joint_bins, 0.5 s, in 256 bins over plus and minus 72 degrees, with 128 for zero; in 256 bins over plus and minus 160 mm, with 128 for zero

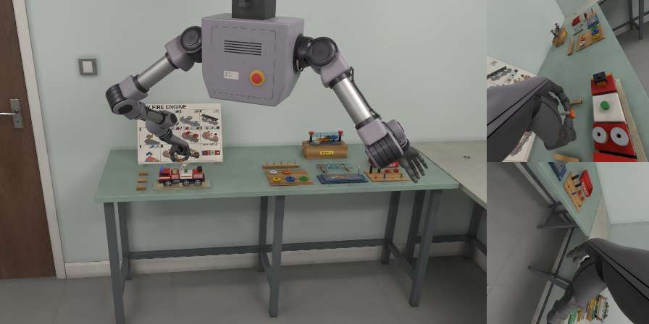R joints -26 41 110 0 -66 6, 321 -551 192, -23 -61 -76, 95 2 -30, 96, tips 15 -12 123, 26 105 124, 5 106 125, -16 106 122, -40 102 103. L joints -34 49 102 69 -32 -38, 287 448 93, 0 0 -100, -86 52 0, 2, tips 15 -33 108, 22 -56 110, 5 -45 63, -12 -43 55, -28 -40 51. Torso joints 646. Base. Camera -1439 -560 934, 85 35 -39, 38 -92 2

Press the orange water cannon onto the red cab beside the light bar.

128 128 128 128 128 128 255 128 128 128 128 128 128 128 128 128 128 128 128 128 128 128 115 127 136 90 142 179 0 128 128 128 128 128 128 128 128 128 128 128 128 128 128 128 128 128 128 128
